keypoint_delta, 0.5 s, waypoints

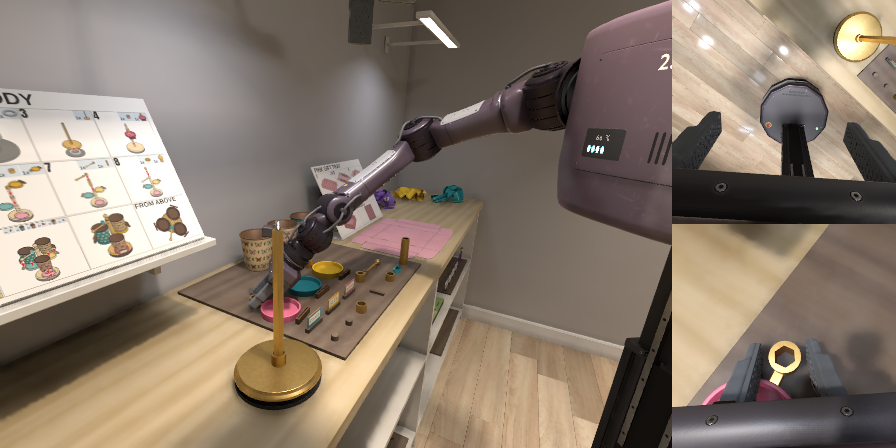R -174 413 729, -66 75 -11, -17 0 99, 38. L 25 -78 287, 0 100 0, -12 0 99, 110. Base. Camera 443, 1 29 96, 100 -4 0

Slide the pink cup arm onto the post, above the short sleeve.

R500500500493501535505501466 L500500500499500500499501500 B500500500
